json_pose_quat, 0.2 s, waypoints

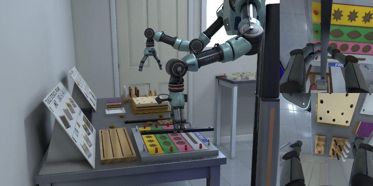R 597 -182 252, 0 0 -100, 87 49 0, 126, tips 0 -75 145, 12 74 146, -12 74 147. L 375 618 105, 0 0 -100, 35 -94 0, 14, tips 0 11 144, 12 -21 146, -12 -21 145. Base. Camera 313 1631 450, 19 -96 -20, -98 -19 -3
{"right": {"position": [0.597, -0.182, 0.252], "rotation": [0.002, 0.504, 0.864, 0.001], "gripper": 0.126, "thumb": [0.000, -0.075, 0.145], "index": [0.012, 0.074, 0.146], "middle": [-0.012, 0.074, 0.147]}, "left": {"position": [0.375, 0.618, 0.105], "rotation": [0.000, -0.984, -0.176, 0.001], "gripper": 0.014, "thumb": [0.000, 0.011, 0.144], "index": [0.012, -0.021, 0.146], "middle": [-0.012, -0.021, 0.145]}, "base": [0.000, 0.000, 0.000]}

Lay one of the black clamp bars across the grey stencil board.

{"right": {"position": [0.596, -0.182, 0.252], "thumb": [0.000, -0.074, 0.145], "middle": [-0.012, 0.074, 0.146]}, "left": {"position": [0.377, 0.616, 0.099], "rotation": [0.000, -0.984, -0.176, 0.006], "gripper": 0.000, "thumb": [0.000, -0.005, 0.137], "index": [0.012, -0.006, 0.140], "middle": [-0.012, -0.007, 0.141]}}
